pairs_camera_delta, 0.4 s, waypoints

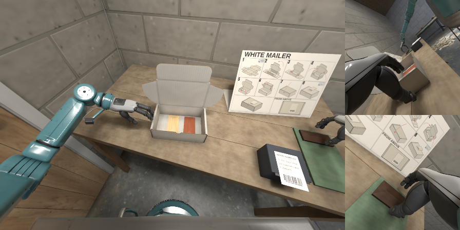R 657 82 531, 1 60 80, 29 -77 57, 68, tips 15 5 125, 21 89 126, 4 89 126. L -130 20 533, 47 56 68, -88 27 38, 72, tips 15 -3 125, 21 -90 126, 4 -90 126. Base. Head 0 52. Camera 521, 0 -62 -78

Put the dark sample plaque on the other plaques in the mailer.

R: position x=-1 y=+21 z=+26 rotation rx=+0.0 ry=-0.4 rz=-0.6 grip=+1 thumb thumb_x=+0 thumb_y=-1 thumb_z=+0 index index_x=+0 index_y=+1 index_z=+0 middle middle_x=+0 middle_y=+1 middle_z=+0 | L: position x=+0 y=+0 z=+0 grip=-1 thumb thumb_x=+0 thumb_y=-1 thumb_z=+0 index index_x=+0 index_y=+0 index_z=+0 middle middle_x=+0 middle_y=+0 middle_z=+0 | base forward=+0 left=+0 turn_left=+0.0 | head pan=+0.1 tilt=+0.0
